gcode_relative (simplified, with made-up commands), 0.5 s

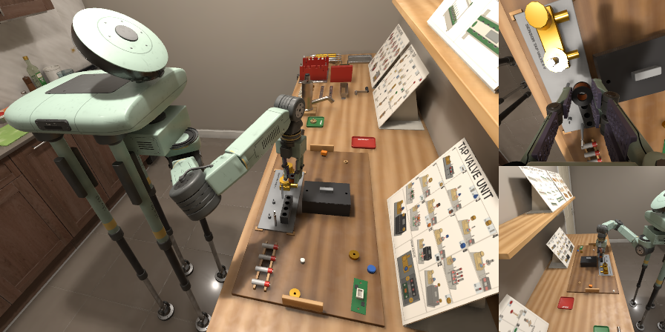R 600 24 126, 1 -1 -100, 96 -27 1, 28. Base. Camera 723 -694 727, -28 75 -60, 96 26 -12

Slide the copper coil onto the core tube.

G91 G1 X-29.7 Y44.2 Z-5.5 A0.1 B-0.2 C12.6 S24.4
